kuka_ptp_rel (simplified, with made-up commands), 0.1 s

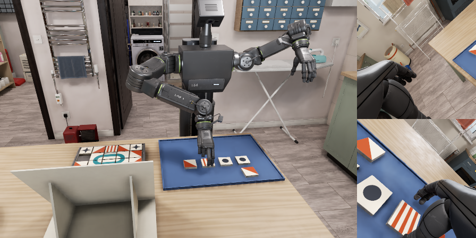R joints 93 31 -112 106 47 -66 92, 544 -77 897, -1 0 -100, 100 -2 -1, 67, tips 12 -1 105, 20 79 105, 5 79 105, -8 34 55, -18 33 50. L joints 10 113 17 123 100 -70 41, 417 324 1187, 0 0 -100, -100 -1 0, 81, tips 13 10 103, 18 -89 104, 3 -90 105, -11 -90 102, -24 -88 86. Torso joints 716. Base. Camera 1355 -296 1475, -89 11 -44, 12 99 0

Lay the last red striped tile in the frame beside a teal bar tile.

R: PTP_REL {A1 -0.90, A2 -0.20, A3 -0.26, A4 -0.60, A5 -0.92, A6 0.46, A7 0.29}
R: GRIP(56.8)
R: SET_thumb({thumb_x 0.5, thumb_y 5.0, thumb_z 0.0})
R: SET_index({index_x 0.0, index_y -6.1, index_z 0.0})
R: SET_middle({middle_x 0.0, middle_y -5.5, middle_z 0.0})
